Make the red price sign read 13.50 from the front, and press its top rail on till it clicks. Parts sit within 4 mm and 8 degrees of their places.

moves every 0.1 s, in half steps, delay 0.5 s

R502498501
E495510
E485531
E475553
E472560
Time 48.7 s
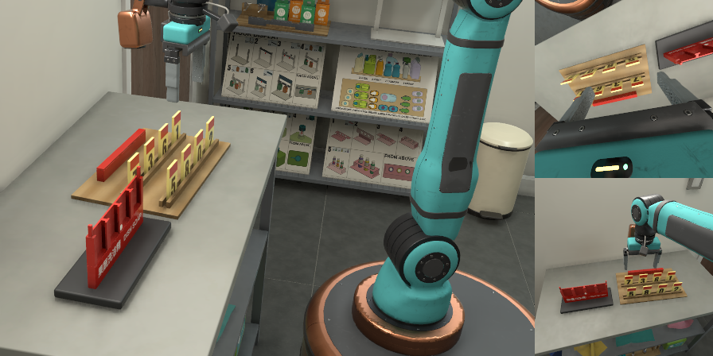C528 R472611549500600500472500404110

E479545
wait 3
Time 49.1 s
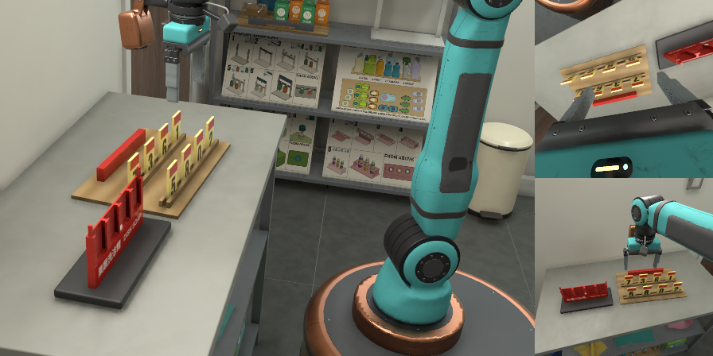C528 R472611549500600500472500404110

hold
hold
hold
R502500506499494502460
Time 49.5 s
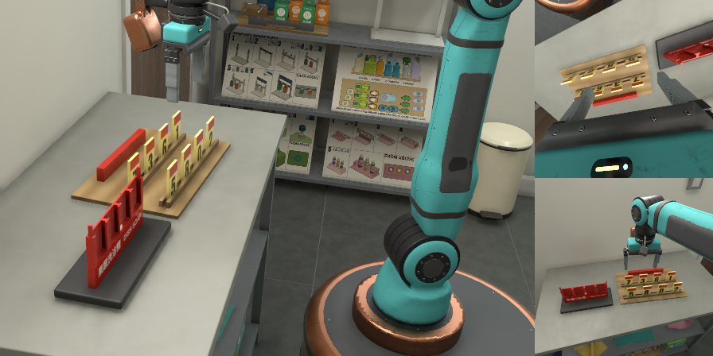C528 R472611549500600500472500404110

R499502513497488505460
R497506526496478507460
R493510537495468512500
R491514545493462514460
R490516548490460516460
R491516549491458515461
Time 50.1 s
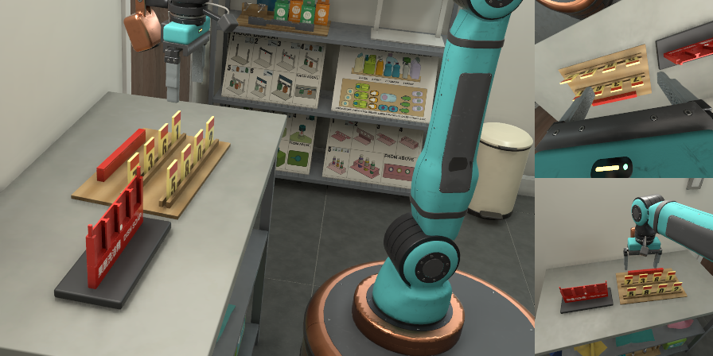C528 R471611549499600500474499403110

R492516548493458516500
R493516548492458516500
R491516547490458515500
R490516549491458515500
